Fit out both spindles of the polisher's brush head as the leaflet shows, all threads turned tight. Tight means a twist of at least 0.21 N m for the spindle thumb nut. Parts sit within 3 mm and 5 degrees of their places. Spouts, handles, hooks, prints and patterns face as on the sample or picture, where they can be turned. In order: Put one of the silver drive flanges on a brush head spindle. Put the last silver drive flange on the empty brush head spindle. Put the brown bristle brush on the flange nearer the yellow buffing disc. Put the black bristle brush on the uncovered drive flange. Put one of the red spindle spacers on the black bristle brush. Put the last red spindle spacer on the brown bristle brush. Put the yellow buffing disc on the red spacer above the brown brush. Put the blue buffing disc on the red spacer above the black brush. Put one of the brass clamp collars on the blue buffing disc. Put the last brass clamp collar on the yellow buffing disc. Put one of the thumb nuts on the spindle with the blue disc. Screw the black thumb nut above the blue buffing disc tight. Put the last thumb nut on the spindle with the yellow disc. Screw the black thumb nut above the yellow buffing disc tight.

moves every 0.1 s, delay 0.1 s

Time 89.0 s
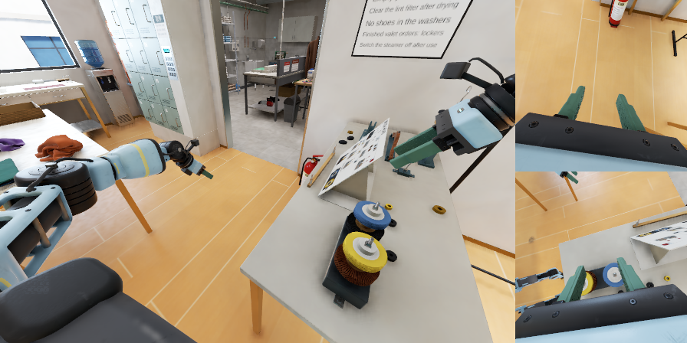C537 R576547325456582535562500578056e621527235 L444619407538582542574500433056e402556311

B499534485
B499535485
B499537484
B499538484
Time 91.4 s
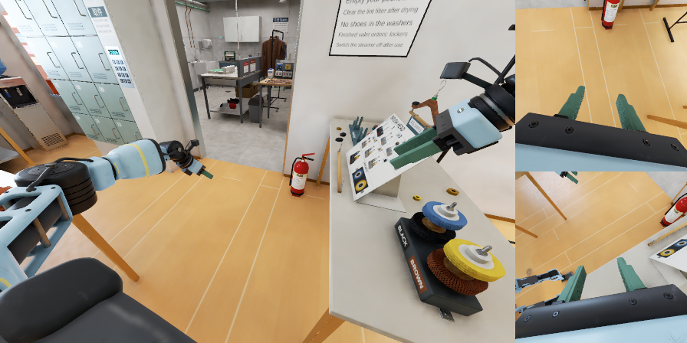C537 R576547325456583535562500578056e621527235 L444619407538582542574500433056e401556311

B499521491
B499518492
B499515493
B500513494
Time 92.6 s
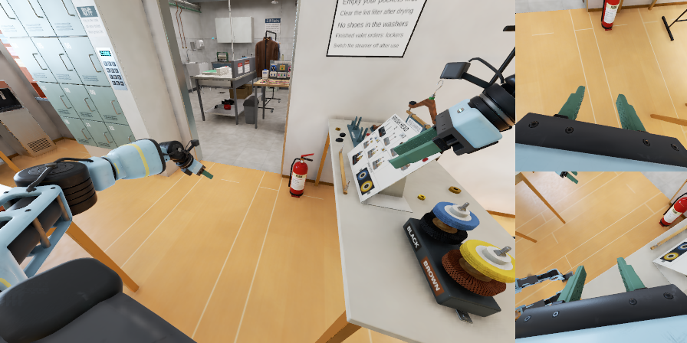C537 R576547325456582535562500578056e619527235 L444618407538582543574500433056e401556312

B531522512
L500503502500500500500 B537526514
B542530516
B547534518
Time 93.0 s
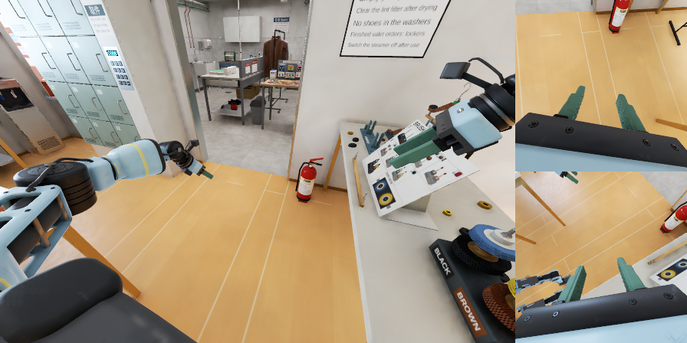C537 R576547325456582535562500578056e619527235 L444619407538582543574500433056e400556312

L499501501 B550536520
B552537520
B552537520
B552537520
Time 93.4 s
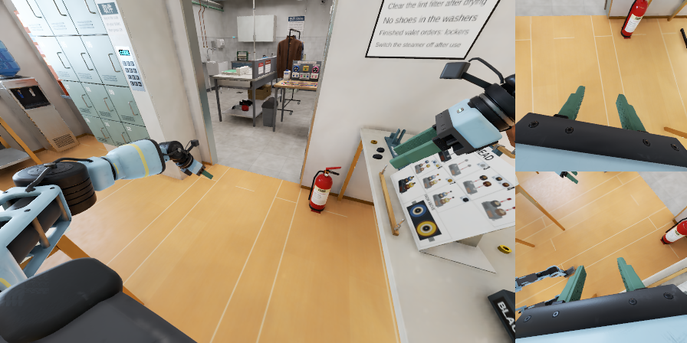C537 R576547325456583535562500578056e619527235 L444619407538582543574500433056e400556312

B550537520
B548535519
B544531518
B539528516
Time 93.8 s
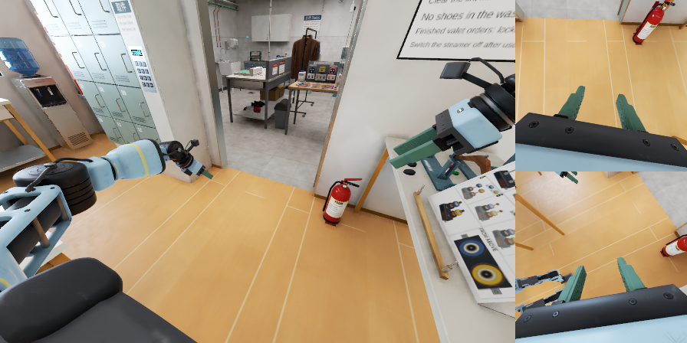C537 R576547325456583535562500578056e620527231 L444619407538582542574500433056e402556309

B533524513
B527519510
B520513507
B512508505
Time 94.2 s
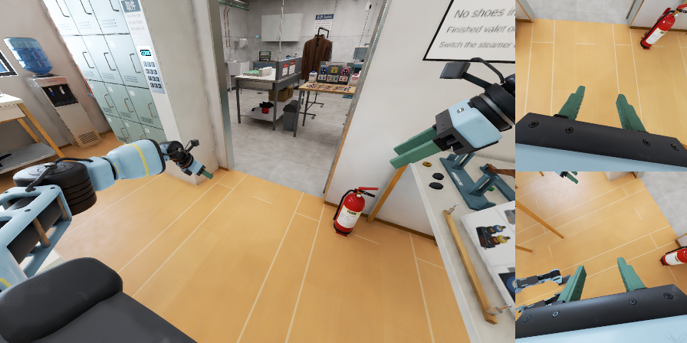C537 R576547325456583535562500578056e620527235 L444619407538582542574500433056e401556311

B505503501
B507501493
B518501481
B532501469
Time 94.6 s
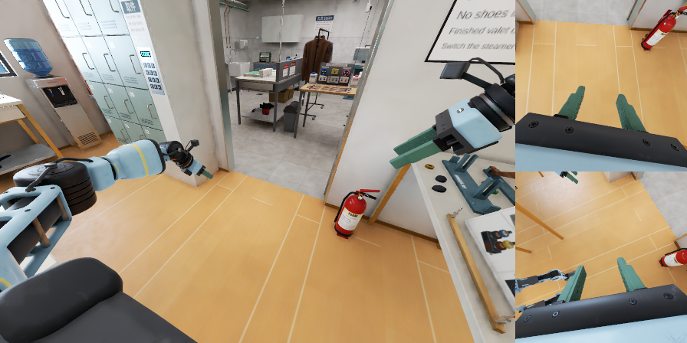C537 R576547325456582535562500578056e619527237 L444618408538582543574500433056e400556312

B545501458
B554501449
B560501442
B563500438
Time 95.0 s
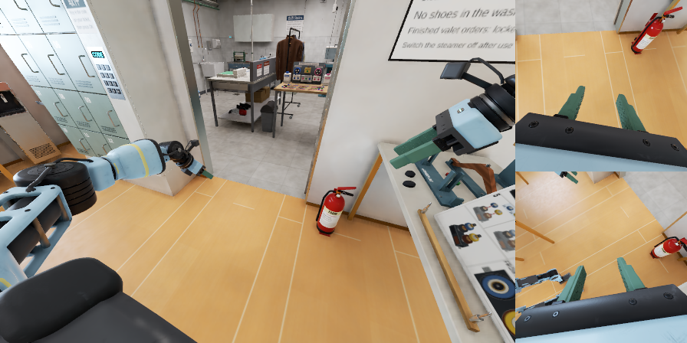C537 R576547325456583535563500578056e618527235 L444619407538582542574500433056e397556307

B564500437
B562500439
B558501444
B550501451
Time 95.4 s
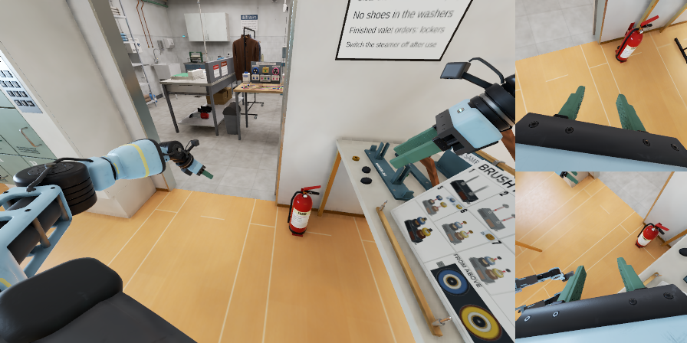C537 R576547325456583535563500578056e617527234 L444619407538582542574500433056e397556306

B541501460
B530501470
B517500483
hold
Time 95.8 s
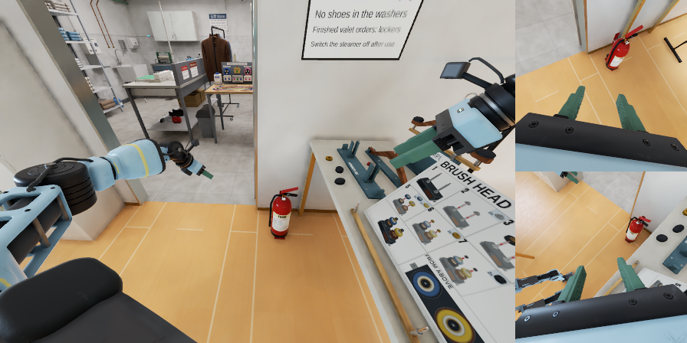C537 R576547325456582535562501578056e618527234 L444619407538582542574500433056e399556310

hold
hold
hold
hold
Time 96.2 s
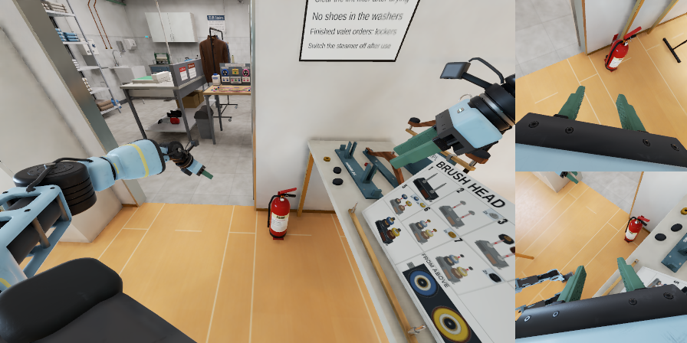C537 R576547325456582535562500578056e620527236 L444619407538582543574500433056e401556312

hold
hold
hold
hold
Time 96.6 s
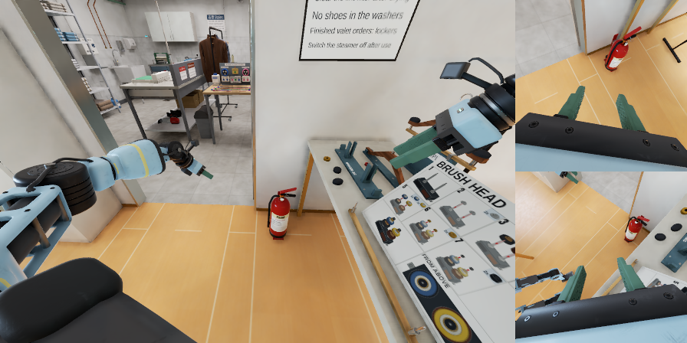C537 R576547325456583535562500578056e619527235 L444619407538582543574500433056e400556312

hold
B504500496
B514500486
B526501474
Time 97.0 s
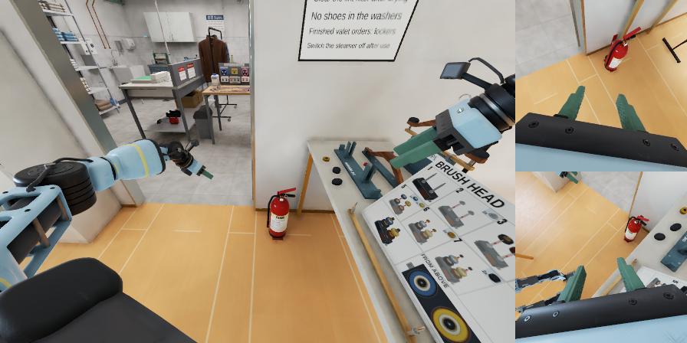C537 R576547325456582535562500578056e619527236 L444619407538582543574500433056e400556312

B538501463
B548500454
B556499447
B561499441
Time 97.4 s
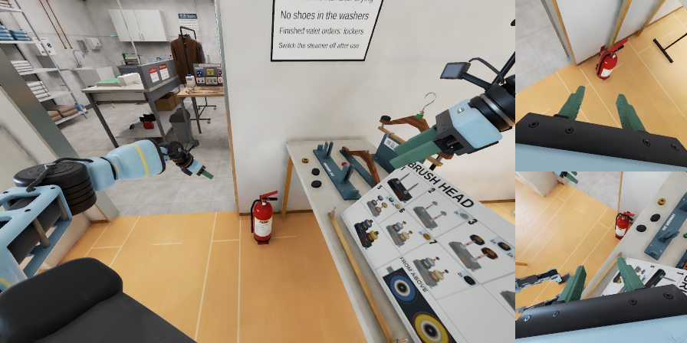C537 R576547325456583535563500578056e618527235 L444619407538582543574500433056e397556307

B564499437
B566499436
B565499437
B562499440
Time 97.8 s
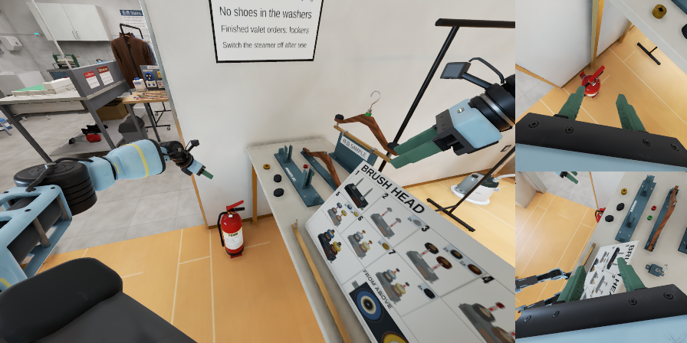C537 R576547325456583535563500578056e617527235 L444619407538582542574500433056e397556306

B557499444
B549500452
B540500461
B529500471
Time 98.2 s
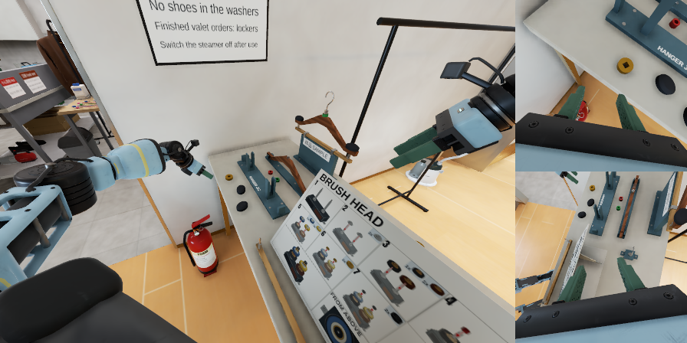C537 R576547325456582535562500578056e618527234 L444619407538582542574500433056e398556308

B518500482
B507501493
hold
hold
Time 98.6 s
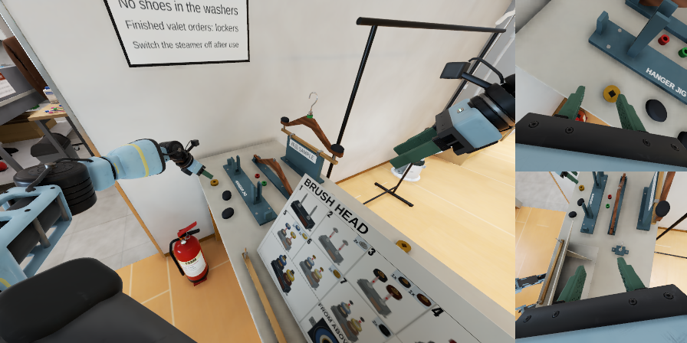C537 R576547325456582535562500578056e619527235 L443619407538582542574500433056e400556312

hold
hold
hold
hold
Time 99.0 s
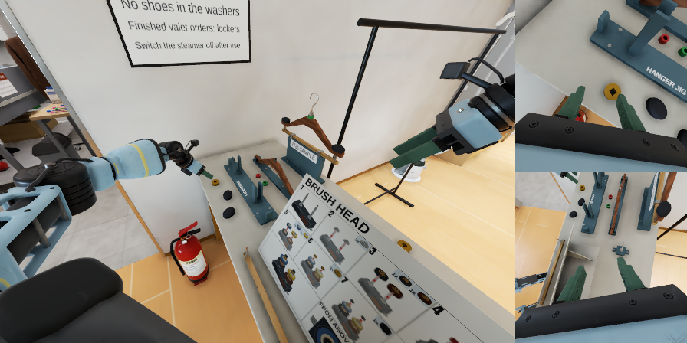C537 R576547325456583535562500578056e619527235 L444619407538582543574500433056e400556312

hold
hold
L502501500
L511507500500501500500
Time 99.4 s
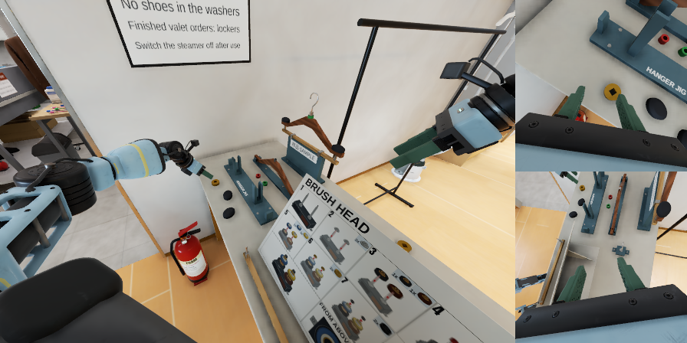C537 R576547325456583535562500578056e619527235 L444619407538582543574500433056e400556312

L520513499500502500500
L522517499
L517518499500501500500
L510518500
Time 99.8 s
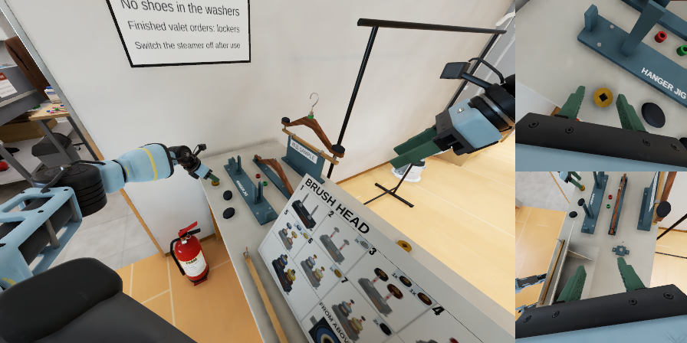C537 R576547325456583535562500578056e619527235 L451625407539582542573500432056e404558313

L504516500
L501510500
hold
hold
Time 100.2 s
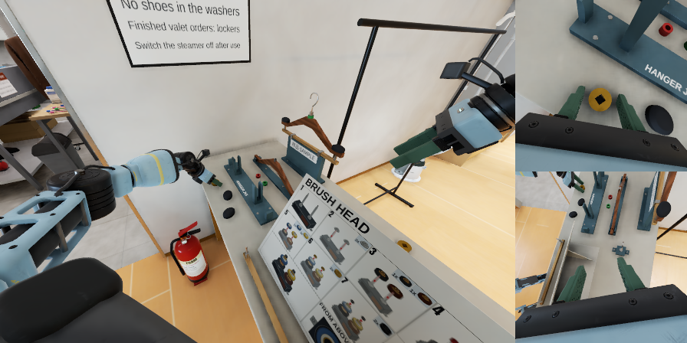C537 R576547325456583535562500578056e619527235 L453630407539582541573500431056e408562314

L499500500500500500469
hold
hold
hold
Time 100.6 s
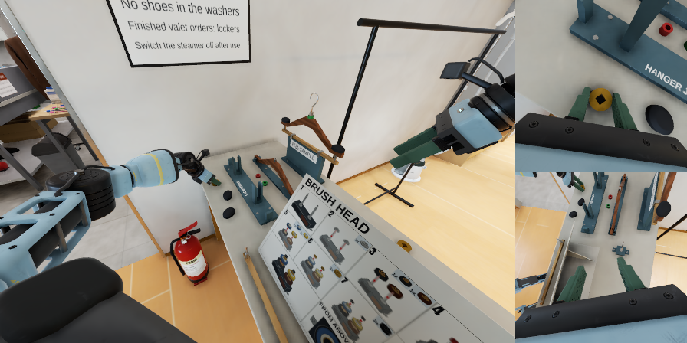C537 R576547325456583535562500578056e619527235 L453630407539582541573500431037e408562314

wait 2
R508513500499501499500 L501485499
R518527499498501497500 L503470497
R525539499497502496500 L510464486501503500500
R529543499496502496500 L518468472500505500500
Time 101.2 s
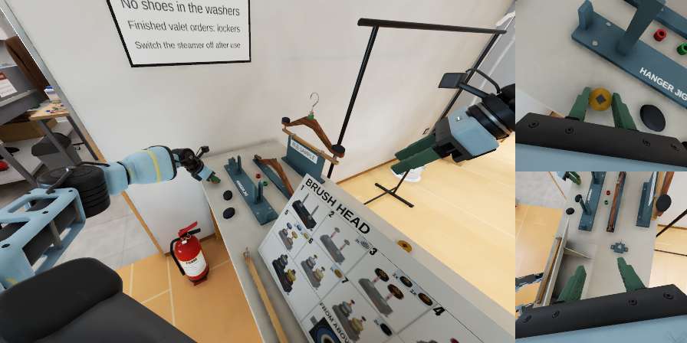C537 R579553325458584534563500578056e621529234 L454624406539582542573500431037e405558313

R529546499496502495500 L523476462500506499500
R530546499496502495500 L527484457500508499500
R530546499496503495500 L528489455500508499500
R530546498496503495500 L529489455500508499500e486490492
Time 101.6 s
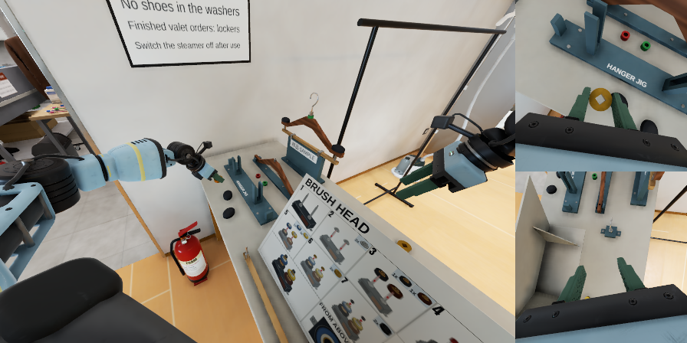C537 R592572324464588530565500576056e623536232 L462613391543581539566501425037e394552309

R530546498496502495500e501513500 L530488456500508500500
R530546499496502495500 L531488457499508500500
R530545499496503495500 L532488459499508500500
R529547498496503495500 L533488460499508500500
